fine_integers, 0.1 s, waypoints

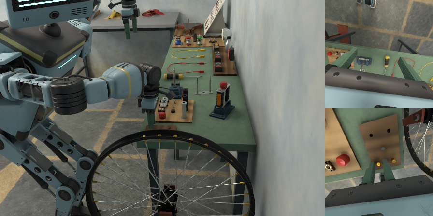R 560 -137 855, -1 0 -100, 6 -100 0, 22. L 381 287 1100, 0 0 -100, 0 100 0, 110. Base. Camera 827 -1119 1462, -19 86 -47, 98 19 -5
56039,-13651,85529,-31386,-923,223,2200,38059,28723,109988,-1,-31415,-3,11000,0,0,0

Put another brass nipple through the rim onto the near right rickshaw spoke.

56017,-13611,85576,-31385,-900,222,0,38060,28727,109986,0,-31416,-2,11000,-36,27,-4
